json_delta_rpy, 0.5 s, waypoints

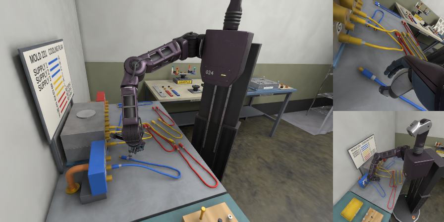R 413 -234 48, 14 -10 -99, -93 -37 -10, 27, tips 13 20 104, 20 59 105, 6 59 105, -9 34 55, -18 33 50. Base. Camera 821 202 572, -76 -48 -44, -57 82 7

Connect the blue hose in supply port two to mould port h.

{"arm": {"position": {"x": 3.1, "y": -17.8, "z": -31.0}, "rotation": {"roll": -1.9, "pitch": 4.1, "yaw": 2.2}, "thumb": {"thumb_x": 0.0, "thumb_y": 0.1, "thumb_z": 0.0}, "index": {"index_x": -0.1, "index_y": 0.3, "index_z": 0.1}, "middle": {"middle_x": -0.1, "middle_y": 0.5, "middle_z": -0.1}, "ring": {"ring_x": 0.0, "ring_y": 0.0, "ring_z": -0.1}, "little": {"little_x": -0.5, "little_y": 0.1, "little_z": -0.6}}, "base": {"forward": 0.1, "left": 0.0, "turn_left": 0.0}}
